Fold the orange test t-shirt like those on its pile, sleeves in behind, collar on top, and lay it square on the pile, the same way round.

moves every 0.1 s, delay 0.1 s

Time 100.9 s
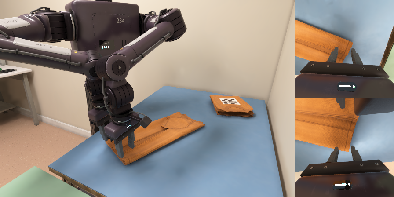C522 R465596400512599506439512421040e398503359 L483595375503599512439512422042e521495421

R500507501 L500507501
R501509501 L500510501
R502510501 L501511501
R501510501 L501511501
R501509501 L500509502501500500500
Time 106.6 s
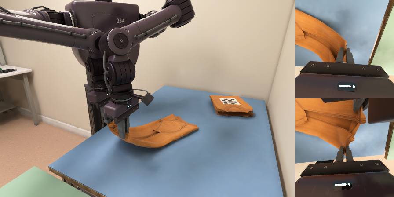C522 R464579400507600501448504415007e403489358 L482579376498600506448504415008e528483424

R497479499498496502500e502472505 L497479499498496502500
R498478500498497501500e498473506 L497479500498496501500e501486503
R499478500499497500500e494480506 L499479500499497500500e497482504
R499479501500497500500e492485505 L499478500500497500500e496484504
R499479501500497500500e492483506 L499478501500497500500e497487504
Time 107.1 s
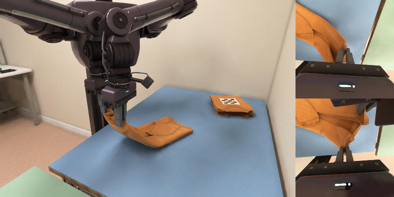C522 R463567398505600498454500411007e402475361 L480567374496600503454500411008e530475426

R500479501500497500500e492480508 L500479501500497500500e497485504
R500479501500497500500e492483508 L500479501500497500500e495483505
R500480501500497500500 L500480501500497500500e496487504
R500482501500498500500 L500482501e497490504
R500484501500498501500 L500485501500498500500e496488504
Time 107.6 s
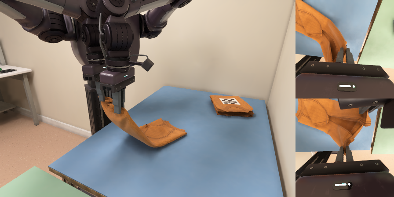C522 R462556398505600498459500409007e398466365 L480556374496600503459501409008e528467429

R500488501 L500488501e496488504
R501491502500499500500e497492505 L500490502500499500500e496491503
R501494502e497491506 L500493502e497495502
R500495502e498492505 L500496502500499500500
L501498501
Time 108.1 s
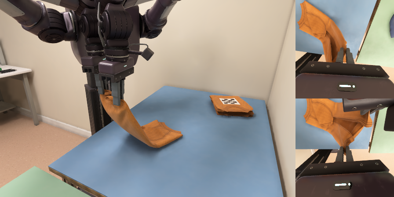C522 R462550398505600498461500408007e395461368 L479550374495600503461501408008e527461431

L501499501
hold
hold
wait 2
R502501503 L502501503
R504503504 L504503504
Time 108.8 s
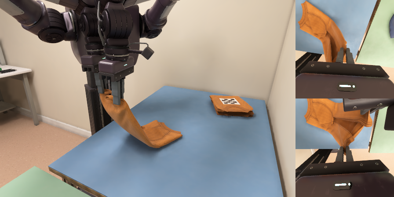C522 R462550398505600498461500408007e395460368 L479550374495600503462501408008e527461431

R507507506 L507507507
R510510509 L510510509
R513510511 L512510511
R514510513 L514510512
R514509513 L514509513
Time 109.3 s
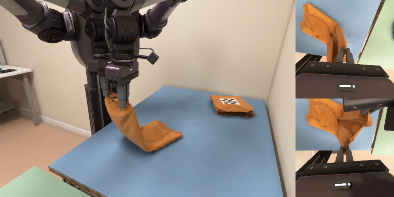C522 R466554401505600498461500408007e404461367 L484554377495600503462501408008e532463432

R515508513 L515508513
R516508513e526499502 L515508513
R516508513e526500503 L516508514
R515507513 L516507514
R516507514 L516507513
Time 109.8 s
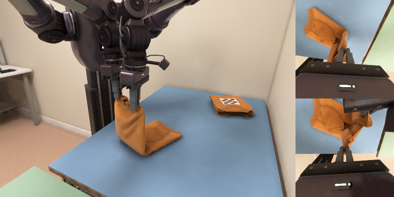C522 R475559408505600498461500408007e418461367 L492559384495600503462501408008e541465436

R515507513 L515507513
R515507512 L515507512e512500509
R513506511 L513506511
R510504509 L511504509
R506503507 L507503507
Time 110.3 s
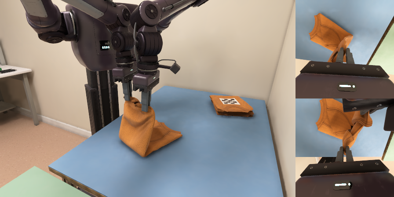C522 R483563414505600498461500408007e432463369 L500563390495600502462501408008e548465441

R503502504 L504502504
R501500502
hold
L499499501
hold
